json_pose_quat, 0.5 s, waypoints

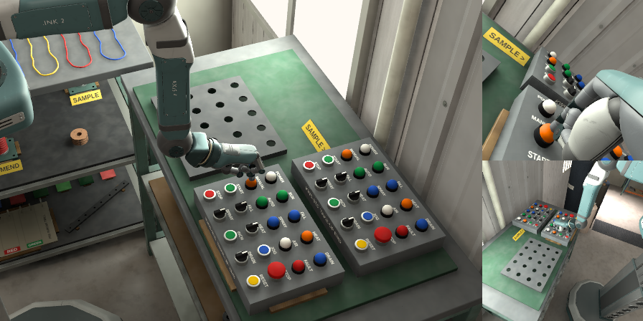R 551 -217 90, 28 -13 -95, 86 -41 31, 0, tips 21 44 80, 17 49 125, 6 44 74. Camera -113 -1072 1276, 41 56 -72, 82 -58 2
{"arm": {"position": [0.551, -0.217, 0.090], "rotation": [0.131, 0.835, 0.528, 0.082], "gripper": 0.000, "thumb": [0.021, 0.044, 0.080], "index": [0.017, 0.049, 0.125], "middle": [0.006, 0.044, 0.074]}}

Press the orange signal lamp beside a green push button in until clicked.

{"arm": {"position": [0.547, -0.214, 0.105], "rotation": [0.125, 0.831, 0.536, 0.082], "thumb": [0.022, 0.045, 0.081], "index": [0.017, 0.047, 0.125], "middle": [0.006, 0.044, 0.075]}}
